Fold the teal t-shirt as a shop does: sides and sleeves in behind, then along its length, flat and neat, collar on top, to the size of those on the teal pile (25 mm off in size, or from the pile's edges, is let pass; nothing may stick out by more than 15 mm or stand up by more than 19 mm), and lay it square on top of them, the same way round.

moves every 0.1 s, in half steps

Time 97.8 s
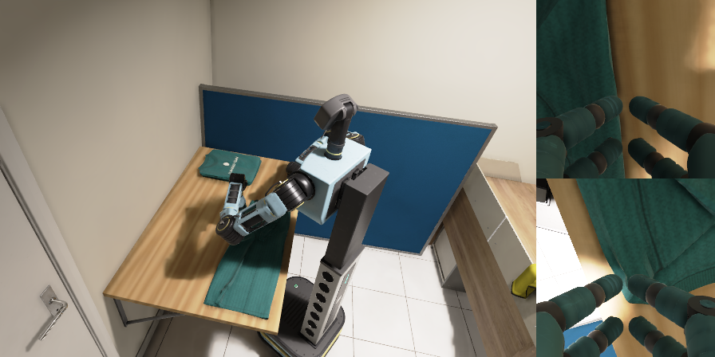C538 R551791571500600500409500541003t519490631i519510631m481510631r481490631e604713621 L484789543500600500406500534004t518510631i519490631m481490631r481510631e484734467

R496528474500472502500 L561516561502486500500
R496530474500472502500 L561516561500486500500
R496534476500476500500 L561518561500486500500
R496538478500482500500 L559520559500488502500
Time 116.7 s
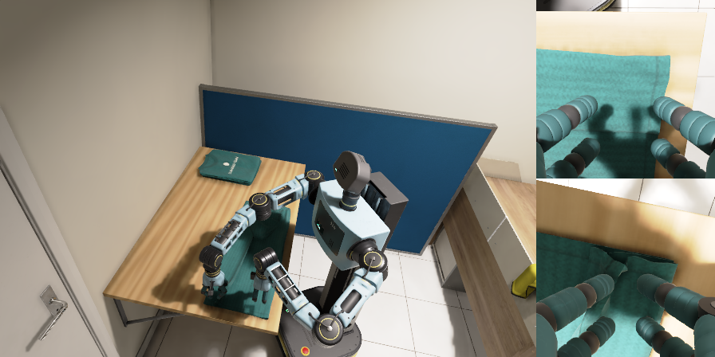C538 R470800439505600496400505500016t519484631i519516631m481516631r481484631e511736504 L517789433500600500482500402039t518528631i519472631m481472631r481528631e568748379

R502508500500536498500
R500508500500534500500
R500506500500532500500
R502506500498532500500
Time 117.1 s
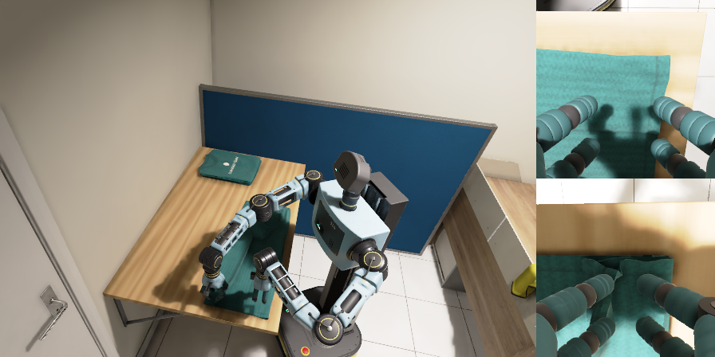C538 R470801438505600496402506520016t519484631i519516631m481516631r481484631e512737503 L517789433500600500482500402039t518528631i519472631m481472631r481528631e568748379

R502506502498530498500
R502508502500526498500
R502516502500518500500
R502524502
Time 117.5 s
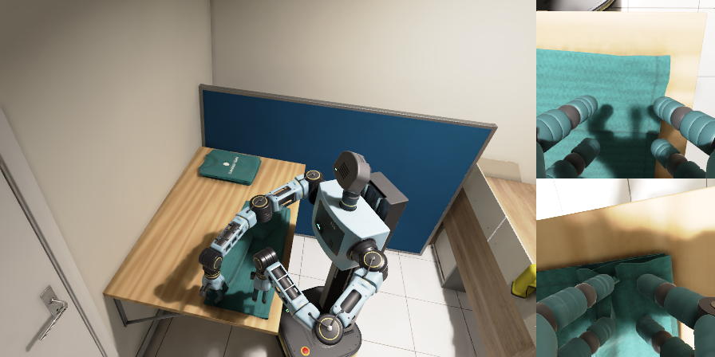C538 R470803438505600494406507534016t519484631i519516631m481516631r481484631e512738503 L517789433500600500482500402039t518528631i519472631m481472631r481528631e568748379

R502526504
R502524504500500500500
R504516502
R504510502
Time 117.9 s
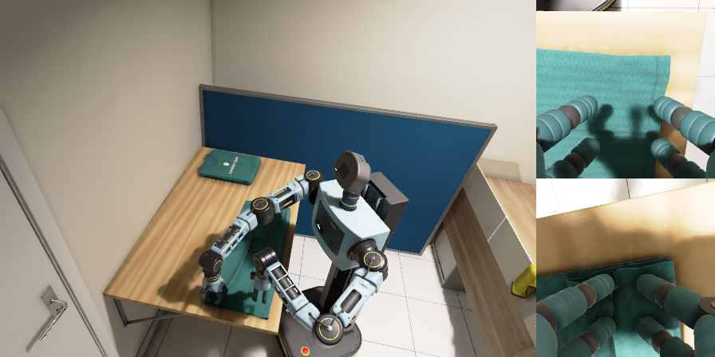C538 R469807438505600494406507535016t519484631i519516631m481516631r481484631e513740501 L517789433500600500482500402039t518528631i519472631m481472631r481528631e568748379

R504504502
Rr500500501
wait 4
Rm500501501
Rr500499501
Rt500493500i500507500m500508501r500491500
R508500503500500502500t500481500i500519500m500523500r500476499
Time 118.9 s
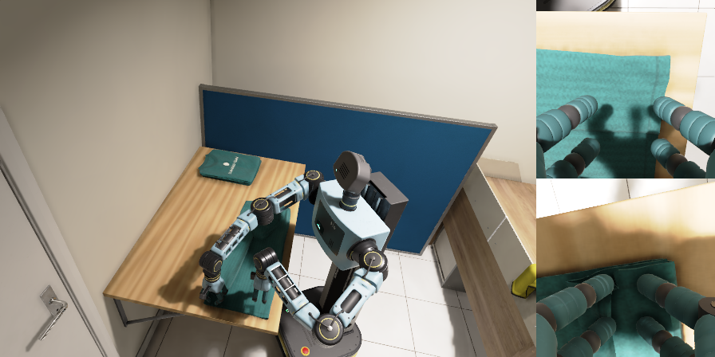C538 R469808438505600495406507534019t519483631i519517631m481517631r481483632e513740501 L517789433500600500482500402039t518528631i519472631m481472631r481528631e568748379

R512502501t500476500i500524501m500533499r500467498
R512502501502500504500i500522500m500532497r500471497
R510502499i500517499m500526496r500488499
R508502499i500511499m500517497r500501501
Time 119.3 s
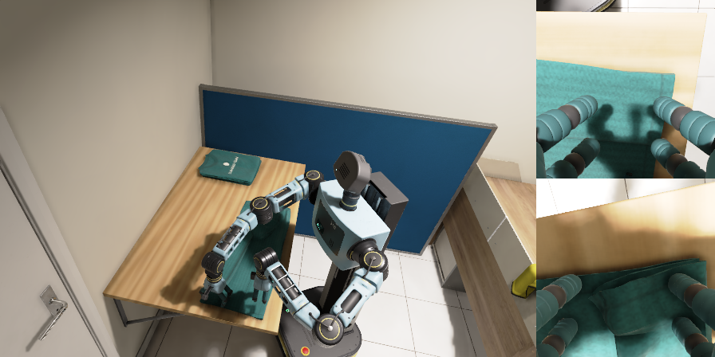C538 R471808438503600495406505535065t519460631i519541631m481548630r481453630e512740503 L517789433500600500482500402039t518528631i519472631m481472631r481528631e568748379

R510500499500500502500i500507499m500509498r500506501
R510500501m500502500r500505501
R510498501i500502500m500496501
R510498499i500500501m500488503
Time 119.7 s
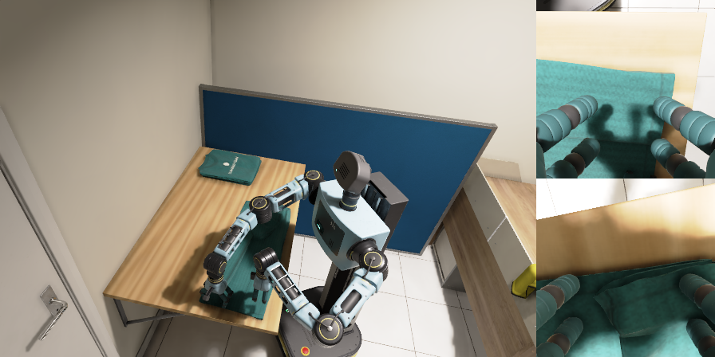C538 R472808437502600496406504535072t519459631i519547630m481555628r481458631e512741504 L517789433500600500482500402039t518528631i519472631m481472631r481528631e568748379

R512498499500500502500t500503500i500496501m500490503r500504500
R512500499t500509499i500484500m500482502r500514499
R510500501t500515498i500474498m500475499r500523497
R510500501t500503500i500496500m500495500r500503500
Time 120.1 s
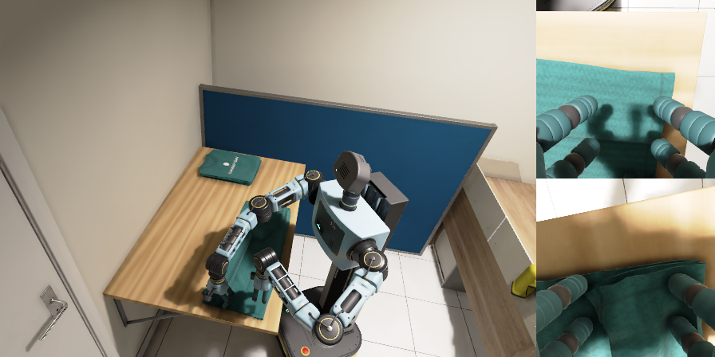C538 R473808437501600496406502535051t519467630i519535631m481538631r481470630e511741505 L517789433500600500482500402039t518528631i519472631m481472631r481528631e568748379

R510500501500500500500t500508499i500492499m500489499r500509499
R510500499t500510499i500491498m500489498r500510498
R508500499t500508499i500492499m500491499r500509499
R508500499500500500500t500504500i500496500
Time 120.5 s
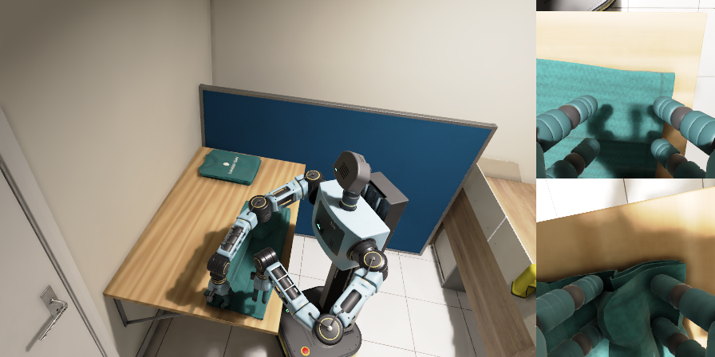C538 R475808436501600496406502535031t519477629i519525629m481527630r481480629e511741505 L517789433500600500482500402039t518528631i519472631m481472631r481528631e568748379

Rt500502501r500501501
R506498502t500501501i500501501m500500501r500499501
hold
hold
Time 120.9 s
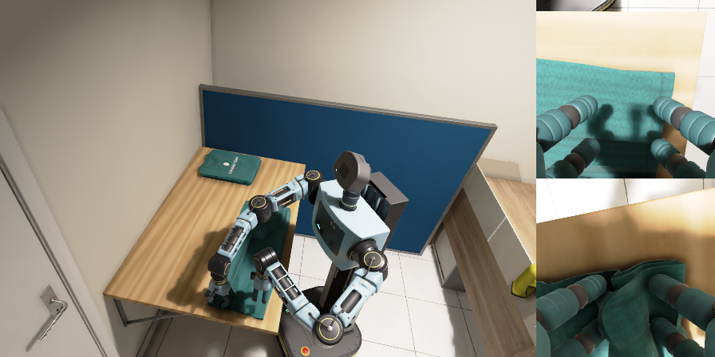C538 R475808436501600496406502535030t519479630i519525630m481527630r481480630e511741505 L517789433500600500482500402039t518528631i519472631m481472631r481528631e568748379

Rt500501500
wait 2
R500500502
R496500504r500499501
R494500505
R492500505m500501500
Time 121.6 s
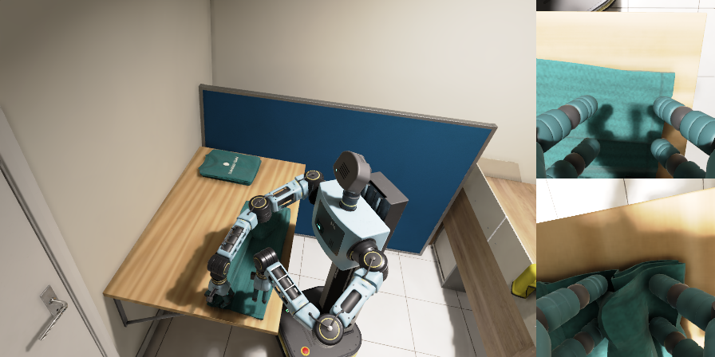C538 R475808436501600496406502535029t519479630i519525630m481526631r481479631e511741505 L517789433500600500482500402039t518528631i519472631m481472631r481528631e568748379

R490500505
R490498505
R489498507
R489498507
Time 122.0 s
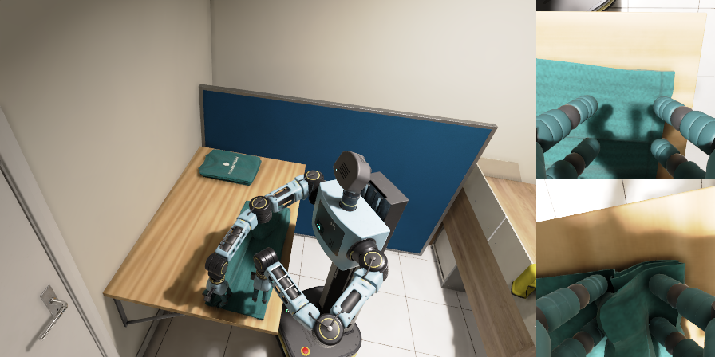C538 R473808437501600496406502535029t519479630i519525630m481526630r481479631e512741504 L517789433500600500482500402039t518528631i519472631m481472631r481528631e568748379

R489500507
R490498505
R492498505
R494498505
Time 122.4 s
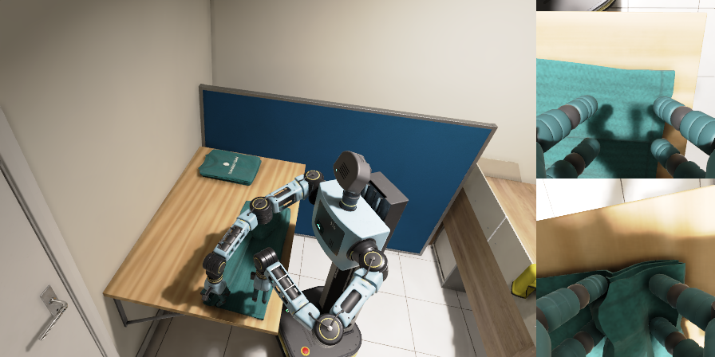C538 R470808437501600496406502535029t519479630i519525630m481526630r481479631e512740503 L517789433500600500482500402039t518528631i519472631m481472631r481528631e568748379

hold
R500500504
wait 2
R502498502
hold
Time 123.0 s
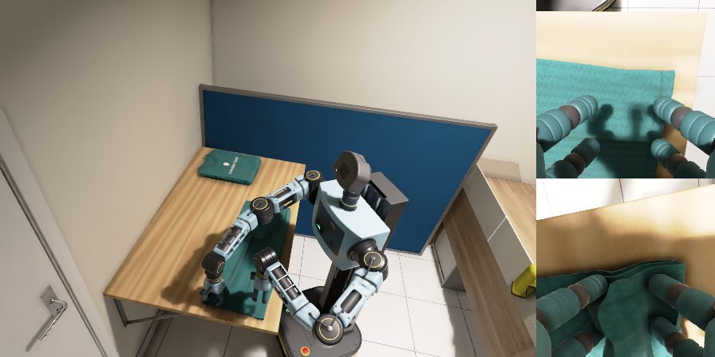C538 R470808438501600496406502535029t519479630i519525630m481526630r481479631e513740502 L517789433500600500482500402039t518528631i519472631m481472631r481528631e568748379

hold
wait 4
R504498504
hold
hold
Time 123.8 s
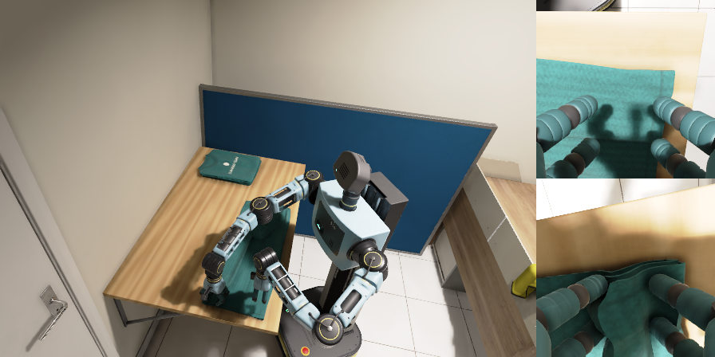C538 R470808438501600496406502535029t519479630i519525630m481527630r481479631e513740502 L517789433500600500482500402039t518528631i519472631m481472631r481528631e568748379

R502500504
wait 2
R504492502 L500500502
R506486502t500498501i500501501r500499500 L500502500
R508476503t500495501i500502501r500496500 L500504500
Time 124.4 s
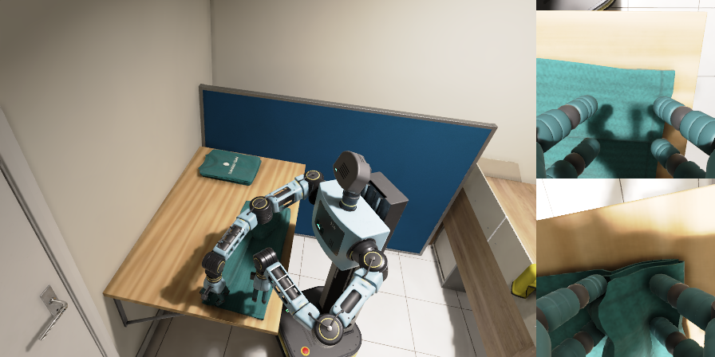C538 R470807438501600496406502535031t519478631i519525631m481527631r481479631e512740503 L516789433500600500482500402039t518528631i519472631m481472631r481528631e568748379

R510470503500498500500t500493500i500503500r500493500 L502506500
R510464501504490500500i500502500m500501501 L502506500
R510462501508482503500t500497500 L502506500
R506472501508474503500i500501500 L502508498
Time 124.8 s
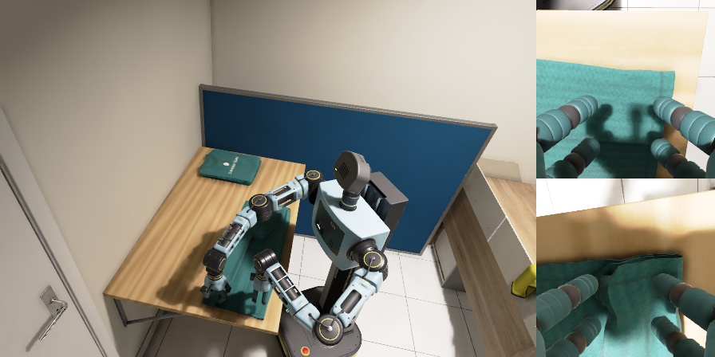C538 R471801438500600498404501529039t519472631i519527631m481528631r481472631e511738504 L516790433500600500482500402039t518528631i519472631m481472631r481528631e568748379

R504484502506470502500e507484489 L502508498
R504494504502468500500 L500508498
R502496504500468500500 L500508498
R502498504500466500500 L500510498
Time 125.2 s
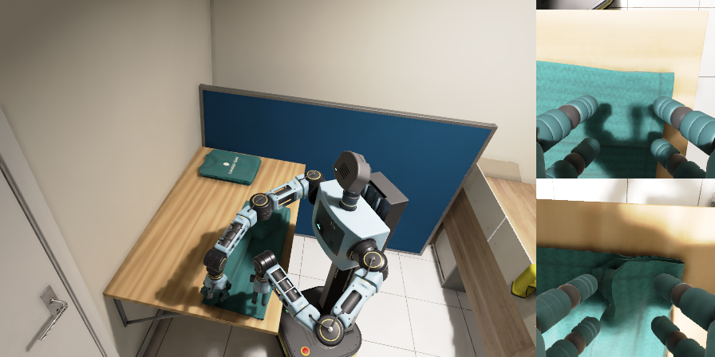C538 R471800438500600500401500510040t519472631i519528631m481528631r481472631e511736503 L516792432500600500482500402039t518528631i519472631m481472631r481528631e569749379

R502498504500464500500 L500510498
R504498504500460500500 L502510498
R504498504500460500500 L502510498
R504498504500458500500 L502512498
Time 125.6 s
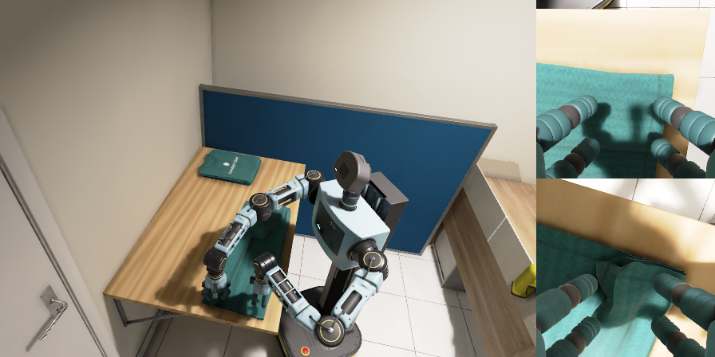C538 R471800438500600500401500487040t519472631i519528631m481528631r481472631e511736503 L516794432500600500482500402039t518528631i519472631m481472631r481528631e570749378

R504498504500458500500 L500512498
R502498504500456500500 L500512498
R502498504500456500500 L500510498
R502498504500456500500 L500510498
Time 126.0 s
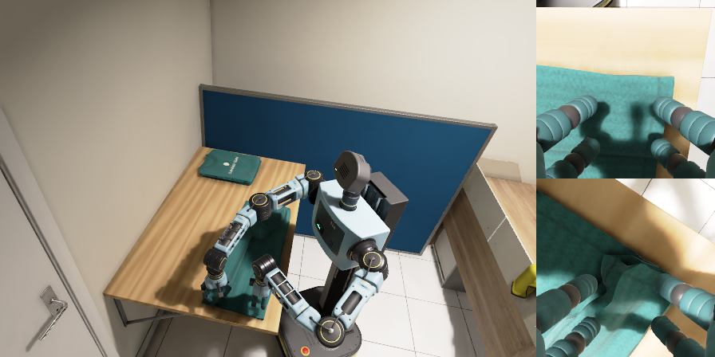C538 R471800438500600500408500462040t519472631i519528631m481528631r481472631e511736504 L516796431500600500482500402039t518528631i519472631m481472631r481528631e570750378

R504498504500456500500 L500510498
R504496504500454500500 L502512498
R504496504500454500500 L502512498
R502496504500456500500 L502510498
